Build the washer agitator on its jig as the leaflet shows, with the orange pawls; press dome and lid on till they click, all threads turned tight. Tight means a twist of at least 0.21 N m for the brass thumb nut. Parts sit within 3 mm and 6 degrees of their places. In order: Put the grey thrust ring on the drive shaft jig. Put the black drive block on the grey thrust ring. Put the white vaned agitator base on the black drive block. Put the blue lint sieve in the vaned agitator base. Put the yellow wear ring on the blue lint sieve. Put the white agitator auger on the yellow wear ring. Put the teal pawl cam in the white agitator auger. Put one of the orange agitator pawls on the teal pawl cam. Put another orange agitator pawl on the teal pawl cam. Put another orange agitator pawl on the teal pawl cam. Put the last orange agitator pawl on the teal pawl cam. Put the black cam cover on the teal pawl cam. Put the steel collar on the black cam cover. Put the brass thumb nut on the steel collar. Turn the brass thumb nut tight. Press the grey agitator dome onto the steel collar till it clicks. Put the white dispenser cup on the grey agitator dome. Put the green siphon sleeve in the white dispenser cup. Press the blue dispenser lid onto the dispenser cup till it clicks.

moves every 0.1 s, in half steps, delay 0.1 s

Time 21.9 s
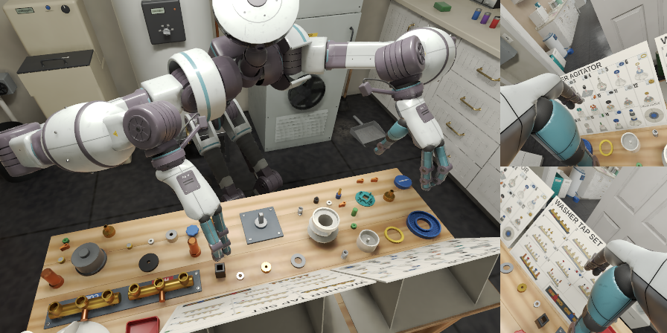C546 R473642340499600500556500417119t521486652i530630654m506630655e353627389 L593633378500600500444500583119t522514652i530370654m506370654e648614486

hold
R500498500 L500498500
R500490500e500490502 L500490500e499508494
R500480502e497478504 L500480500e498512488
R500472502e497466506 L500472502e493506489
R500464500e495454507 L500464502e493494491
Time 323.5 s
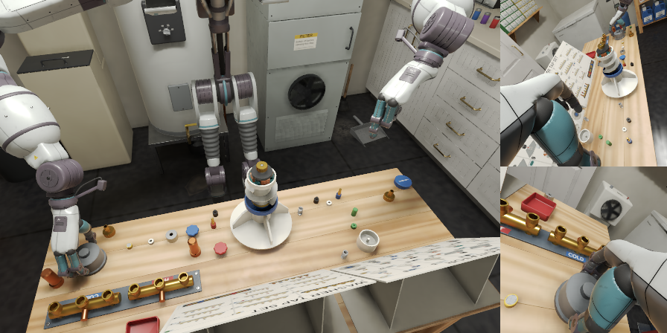C546 R375700354500600500497500400069t521513653i534603654m509603654e318571446 L590627412500600500571500571056t521494653i521390655m509446592e643568535

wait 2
R500486500
R500472500
R500460500500498502500
R501452502500496502500
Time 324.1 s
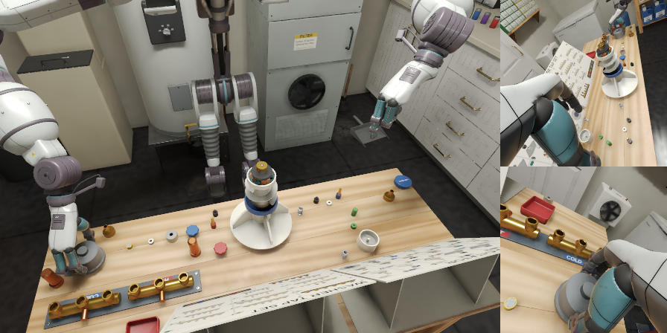C546 R375695354500600500497500400069t521513653i534603654m509603654e316569448 L590627412500600500571500571056t521494653i521390655m509446592e643568535

R510432502500492500500
R518414504500486500500
R531404507500482500500
R545402511500480498500
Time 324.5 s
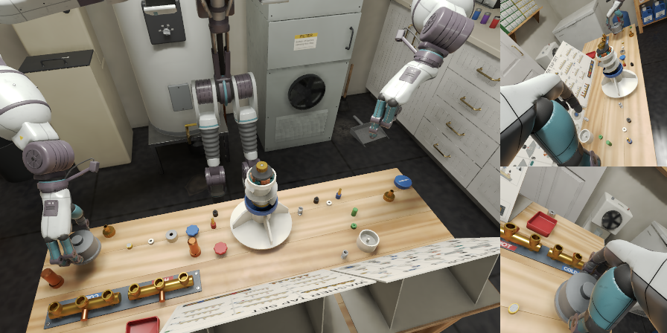C546 R379678354499600499506499400069t521513653i534603654m509603654e312564455 L590627412500600500571500571056t521494653i521390655m509446592e643568535

R558406514500478498500
R566412516502476500500
R576420518502474500500
R580426519500472500500e504484491
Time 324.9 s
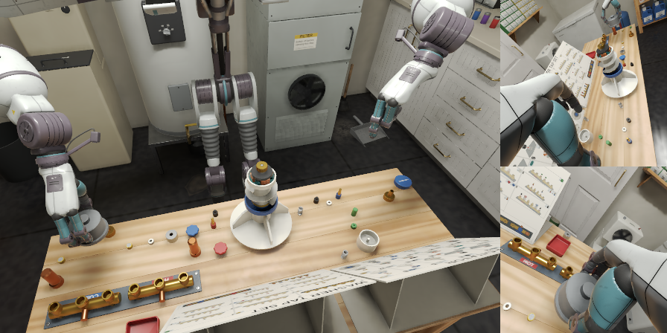C546 R391661357500600500521500402069t521513653i534603654m509603654e311561458 L590627412500600500571500571056t521494653i521390655m509446592e643568535

R586434520500472500500e509484480
R589436521502470499500
R595444525502470499500
R596446521500470500500
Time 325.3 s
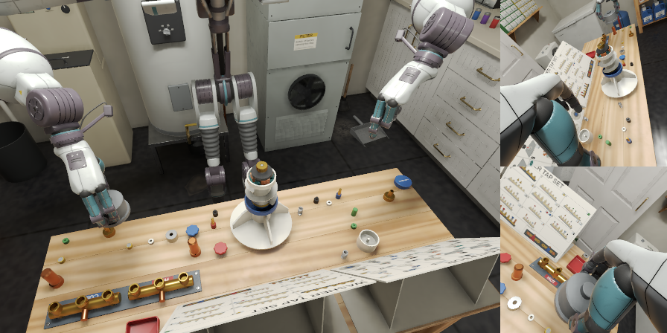C546 R412645362500600499544500410069t521513653i534603654m509603654e313558454 L590627412500600500571500571056t521494653i521390655m509446592e643568535

R597452523500468500500
R599454524502468499500e529484447
R601458524502470499500e534480442
R603462525500468500500e540482437
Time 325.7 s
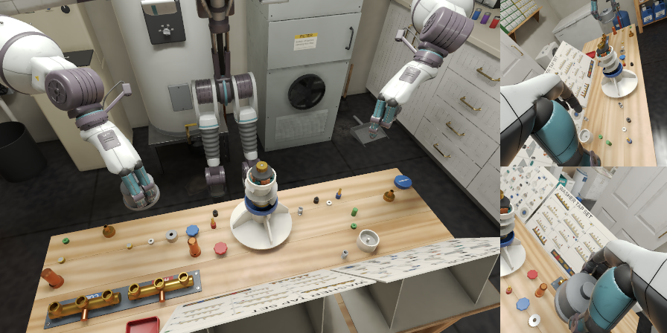C546 R433636367500600500563500423069t521513653i534603654m509603654e319555442 L590627412500600500571500571056t521494653i521390655m509446592e643568535

R603464525500468500500e544484436
R603470527502470499500e549484434
R603468525500472498500e555482433
R603474525500472500500e559484432
